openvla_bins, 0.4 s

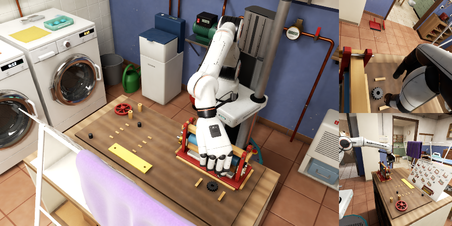R 165 189 986, -1 76 65, 28 63 -73, 27, tips 22 33 177, 22 100 178, 9 62 106, -14 57 94, -31 55 85. Base. Camera 909, 2 -77 -64

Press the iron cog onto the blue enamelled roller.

128 150 144 128 126 129 51 128 128 128 128 128 128 128 128 128 128 128 128 128 128 128 128 128 128
